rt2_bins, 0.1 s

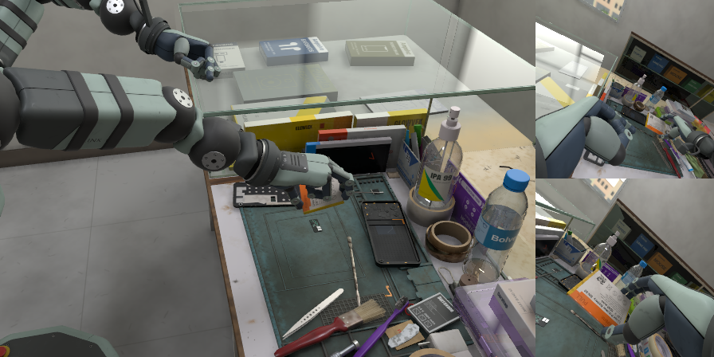R 647 -134 149, 38 11 -92, 91 -20 36, 57, tips 12 5 104, 20 74 105, 5 74 105, -9 36 47. L 509 77 263, 23 -92 -31, -92 -31 24, 0, tips 18 -37 67, 15 -40 104, 5 -37 62, -8 -34 56. Camera 446 -674 620, 17 78 -61, 98 -21 0

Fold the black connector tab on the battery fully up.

0 144 127 122 122 133 126 123 128 128 128 128 128 128 128 128 128 128 128 128 126 130 129 128 128 128 255 128 128 128 128 128 128 128 128 128 128 128 128
